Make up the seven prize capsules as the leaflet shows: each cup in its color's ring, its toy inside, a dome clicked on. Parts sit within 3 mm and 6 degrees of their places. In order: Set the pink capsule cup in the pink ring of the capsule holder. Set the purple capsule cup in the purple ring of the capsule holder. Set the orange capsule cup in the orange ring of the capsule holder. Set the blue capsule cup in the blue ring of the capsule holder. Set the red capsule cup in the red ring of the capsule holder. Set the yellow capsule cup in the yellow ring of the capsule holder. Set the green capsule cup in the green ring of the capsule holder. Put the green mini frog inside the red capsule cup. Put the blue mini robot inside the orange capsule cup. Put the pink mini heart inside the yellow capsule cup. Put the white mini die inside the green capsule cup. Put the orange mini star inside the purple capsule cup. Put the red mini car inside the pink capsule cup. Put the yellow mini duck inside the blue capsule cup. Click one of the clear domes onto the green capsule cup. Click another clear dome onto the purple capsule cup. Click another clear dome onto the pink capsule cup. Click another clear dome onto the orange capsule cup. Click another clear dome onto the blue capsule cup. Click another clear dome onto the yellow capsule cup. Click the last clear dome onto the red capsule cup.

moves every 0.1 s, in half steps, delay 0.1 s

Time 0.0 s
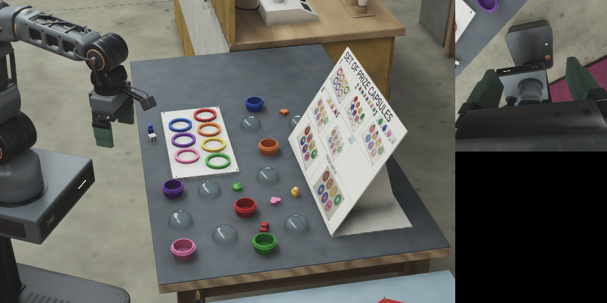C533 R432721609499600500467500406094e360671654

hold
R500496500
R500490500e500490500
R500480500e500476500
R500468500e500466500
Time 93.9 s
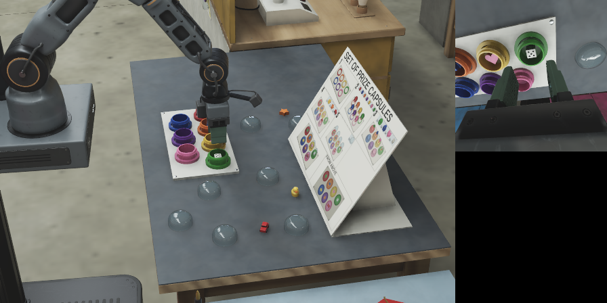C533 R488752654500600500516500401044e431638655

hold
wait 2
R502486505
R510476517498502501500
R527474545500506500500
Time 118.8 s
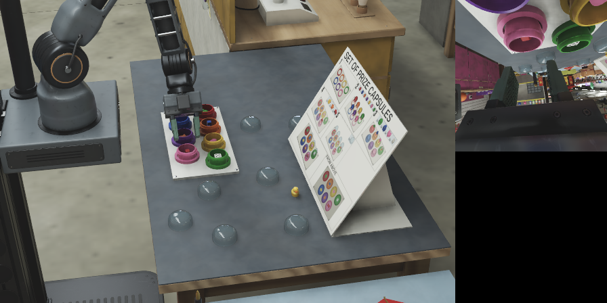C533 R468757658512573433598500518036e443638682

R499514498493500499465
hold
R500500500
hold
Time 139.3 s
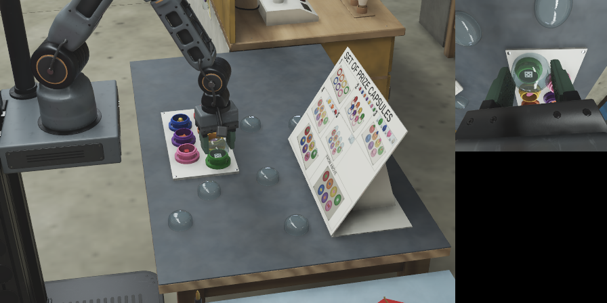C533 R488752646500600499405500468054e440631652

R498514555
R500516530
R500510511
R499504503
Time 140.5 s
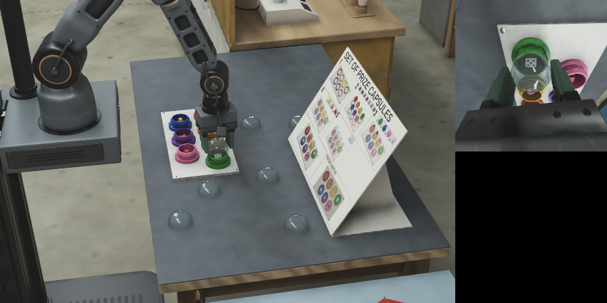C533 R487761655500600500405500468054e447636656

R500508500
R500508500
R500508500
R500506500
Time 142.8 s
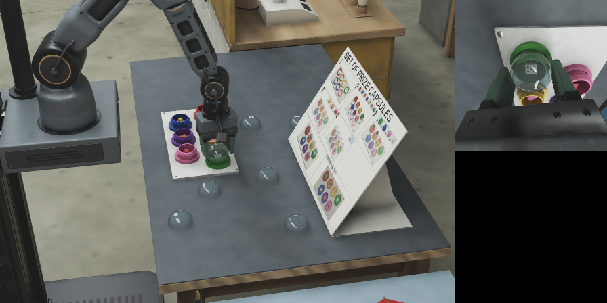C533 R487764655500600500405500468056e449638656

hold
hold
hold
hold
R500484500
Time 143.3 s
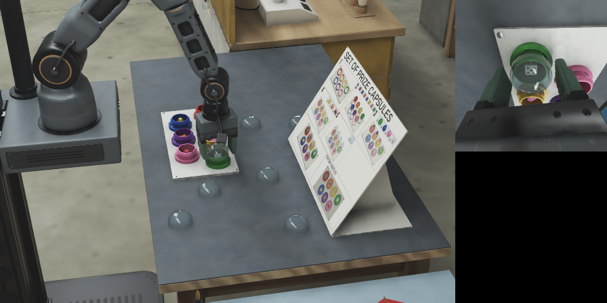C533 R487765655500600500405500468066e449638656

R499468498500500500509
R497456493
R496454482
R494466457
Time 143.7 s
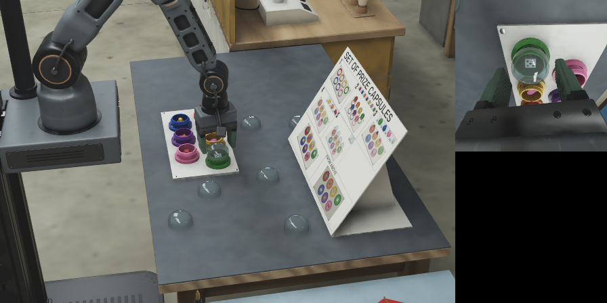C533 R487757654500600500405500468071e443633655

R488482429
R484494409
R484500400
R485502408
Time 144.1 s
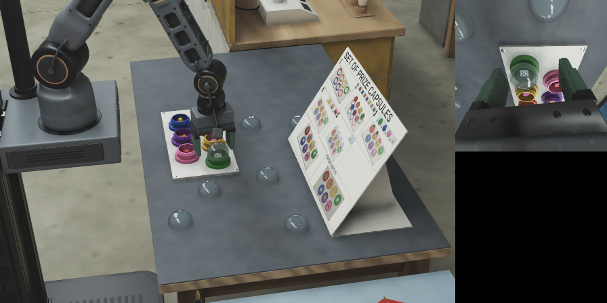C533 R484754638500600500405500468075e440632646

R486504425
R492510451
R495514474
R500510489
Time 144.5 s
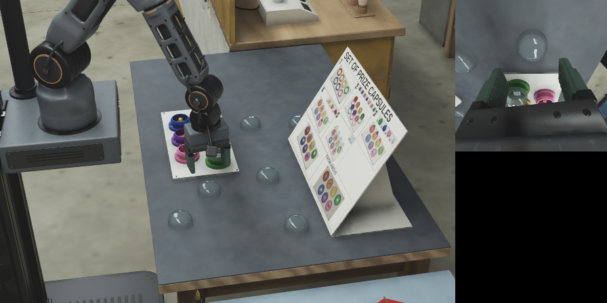C533 R482755624500600500405500468075e440633640

hold
hold
hold
R501514502
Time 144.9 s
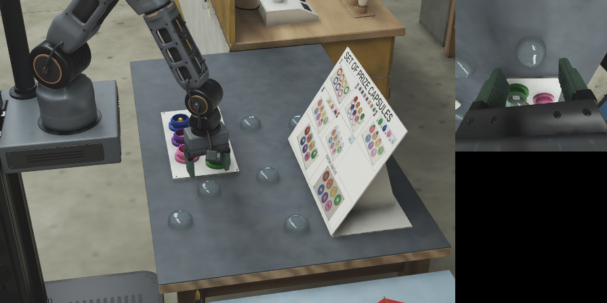C533 R482756623500600500405500468075e440634640

R499530503
R501546502
R501552502
R500548500
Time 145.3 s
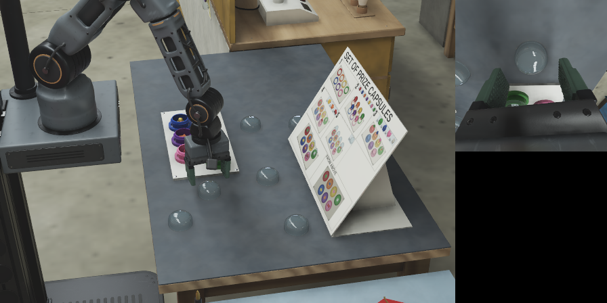C533 R482765623500600500405500468075e446639638

R500540500
R500526500
R500516500
hold
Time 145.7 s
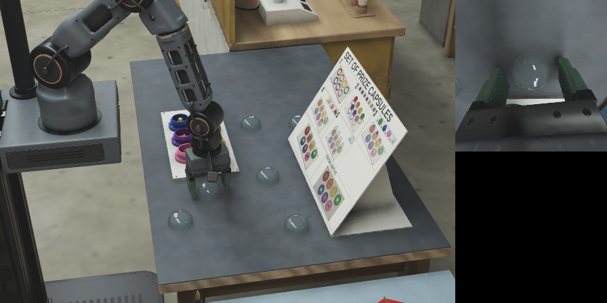C533 R482771623500600500405500468075e450643636

hold
R500500500500498500477
hold
R500500500500500500500
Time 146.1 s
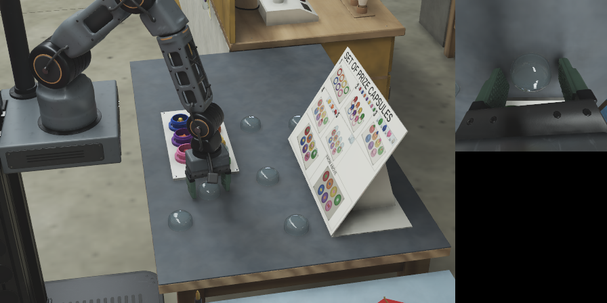C533 R482772623500600500406500467075e450643636

hold
hold
hold
hold
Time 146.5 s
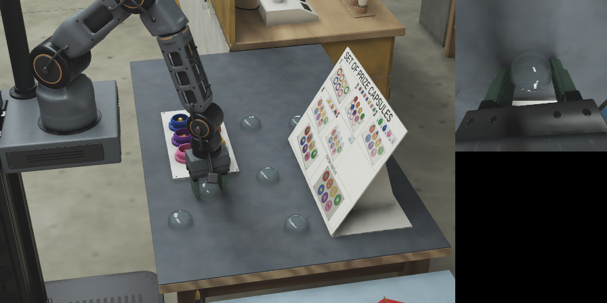C533 R482772623500600500405500467055e450643636

hold
hold
R500500500500500500497
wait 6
R500482500
R499462503
R496434511
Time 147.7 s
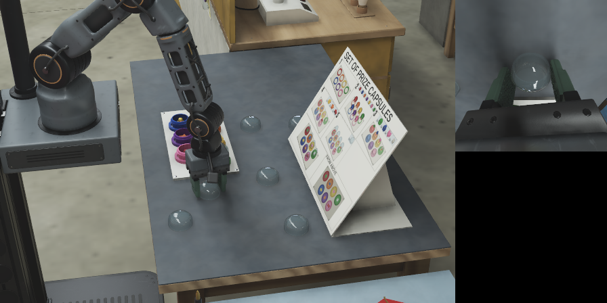C533 R482769623500600500405500467054e448640637

R493418523
R485426546
R478450569
R474474590
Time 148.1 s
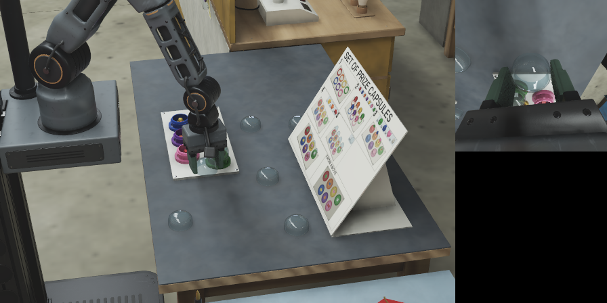C533 R480754631500600500405500467054e436630646

R467492604
R464500612
R465500614
R464500612
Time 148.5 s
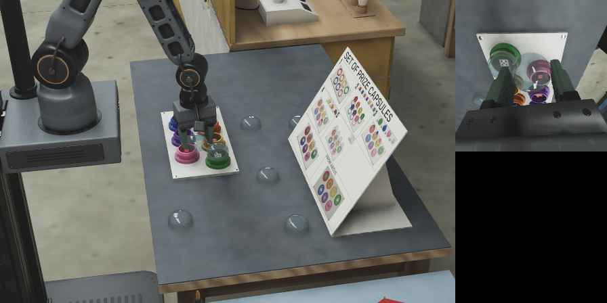C533 R473751653500600499405500467054e432626657

R464502612
R469506599
R474508584
R482512554
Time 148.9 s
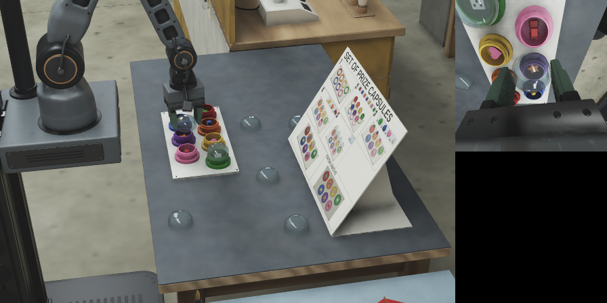C533 R466752675500600499405500467054e429625667

R491516528
R498512510
hold
R501500502
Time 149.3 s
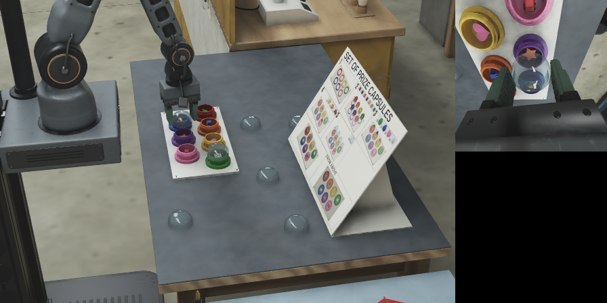C533 R464754681500600499405500467054e431627670

hold
R500502500
R500512500
R501522502
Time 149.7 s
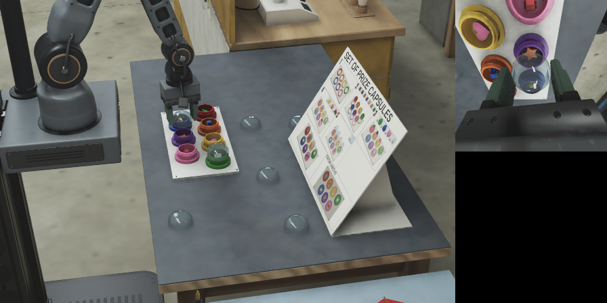C533 R464755681500600500405500467054e432627670

R501526502
R500526500502500499500
R500520500
R500512500
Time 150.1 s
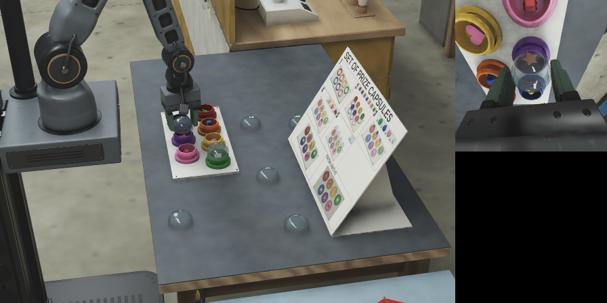C533 R464760681500600500405500467054e437630672

R500508500
R500508500
R500508500
R500506500
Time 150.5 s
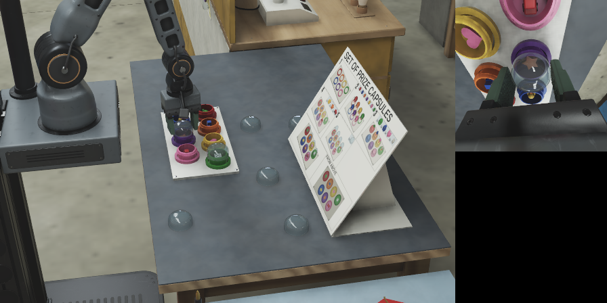C533 R464762681500600500405500467054e439632672

hold
hold
R500500500500500500490
hold
hold
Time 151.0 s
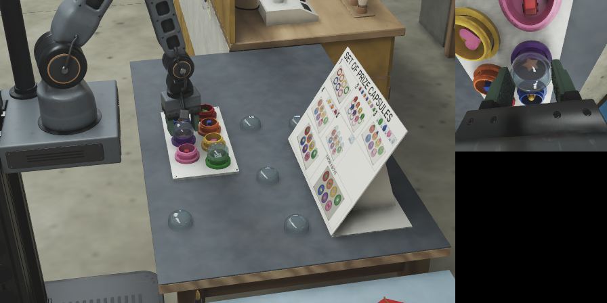C533 R464763681500600500405500467056e439632672

hold
hold
R500504500
R500508500
R500508500
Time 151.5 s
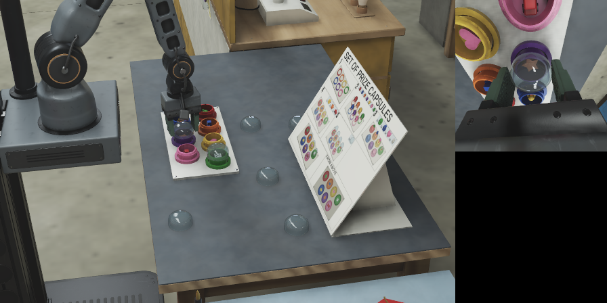C533 R464764681500600500405500467056e440632673

R500510500
R500514500
R500518500
R500520500
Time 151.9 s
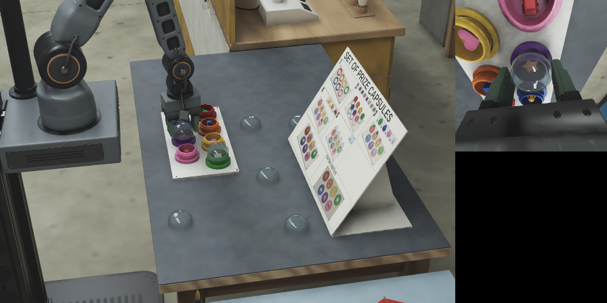C533 R464764681500600500405500467056e440633673

hold
hold
R502510499
R500506500500500500510
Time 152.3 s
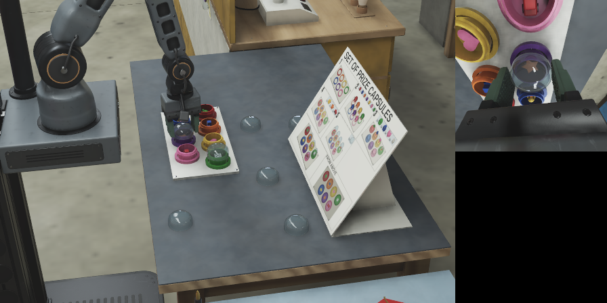C533 R464764681500600500405500467056e440633673

R500504500
hold
hold
hold
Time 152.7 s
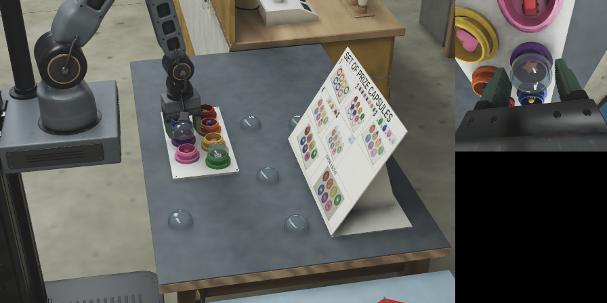C533 R464765681500600500405500467066e440633673

hold
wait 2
R500484500
R501468497499500503509
R500458489
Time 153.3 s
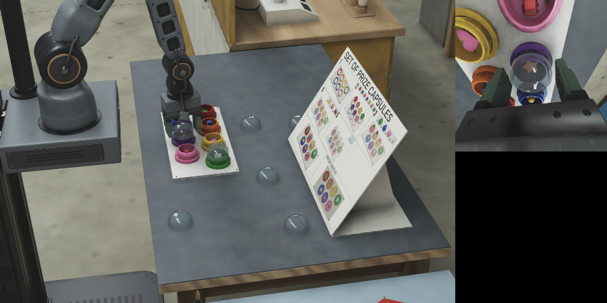C533 R464762681500600500405500467066e437631672

R500456476500500500500
R501464443
R502478411
R502490392
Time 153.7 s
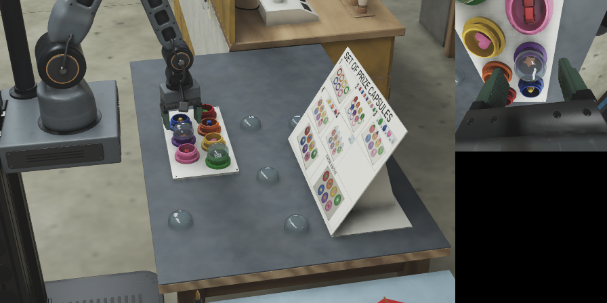C533 R464754672500600500405500467075e430625664

R502498385
R501500384
R503500383
R503502383
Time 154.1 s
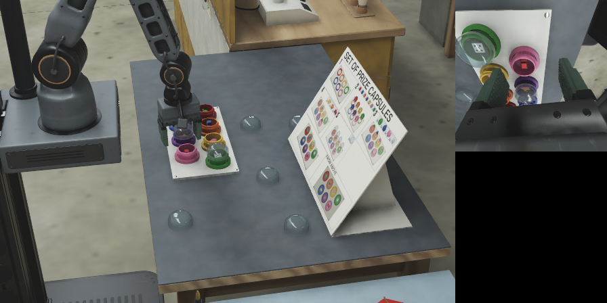C533 R465753648500600501405500467075e430625651

R503502383
R503500383
R503500383
R502502381
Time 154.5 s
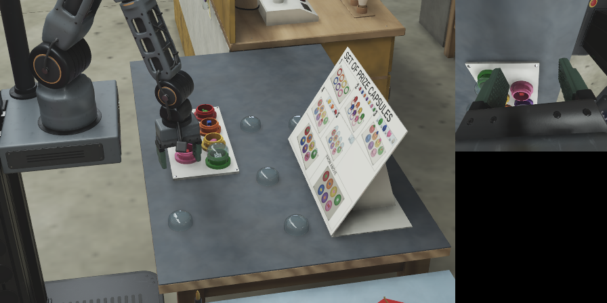C533 R465753623500600501405500467075e430628639

R502502385
R502504396
R502510416
R503514442
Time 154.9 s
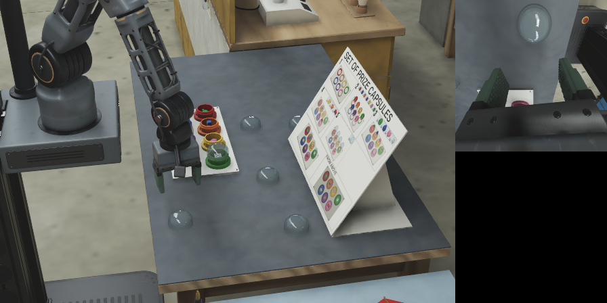C533 R465754600500600501405500467075e431632628

R501516469
R501510488
hold
R500500500498502501500
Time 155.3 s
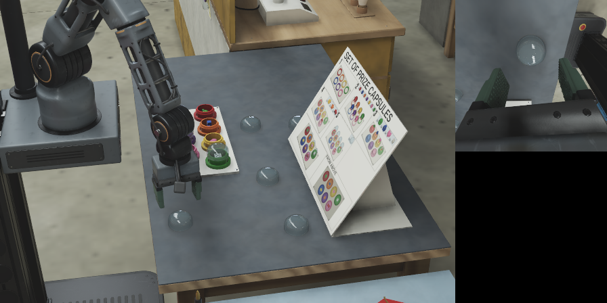C533 R466756594500600501405500467075e432634625

hold
hold
R500514500
R501530502
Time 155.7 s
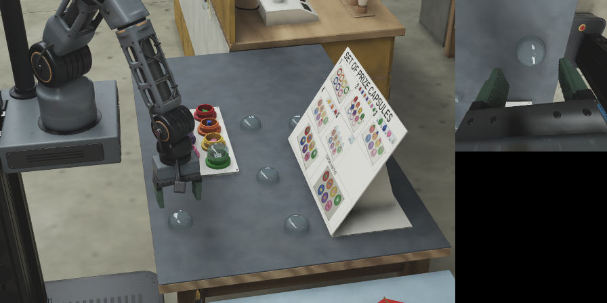C533 R466756594500600500405500468075e432635624

R501544502
R501552502
R500550500
R500540500
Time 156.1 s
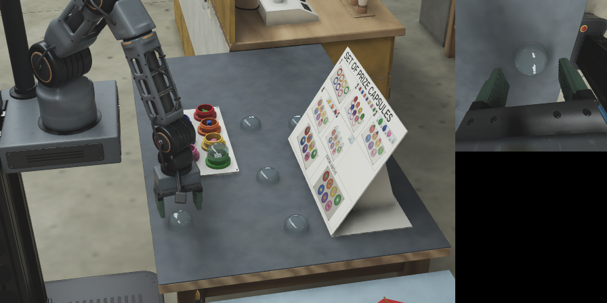C533 R466766594499600500405499468075e438641620

R500526500
R500516500
hold
hold
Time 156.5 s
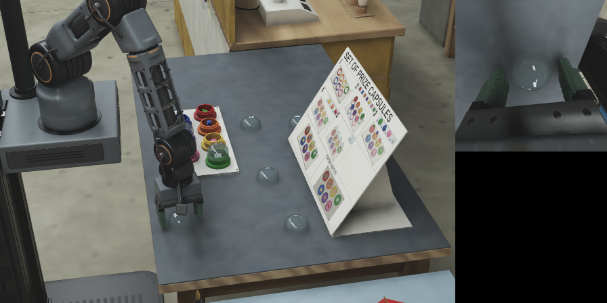C533 R466771594499600500405500468075e439644618

R500500500499498498477
hold
R500500500500500500500
hold
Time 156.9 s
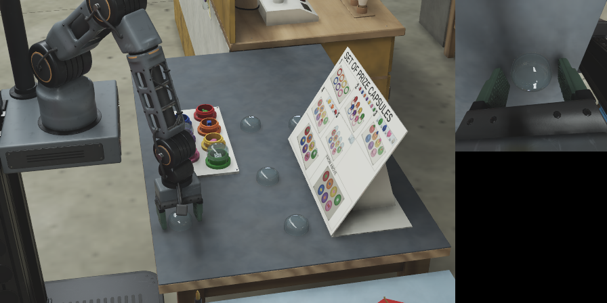C533 R466771594500600500405500467065e439644618

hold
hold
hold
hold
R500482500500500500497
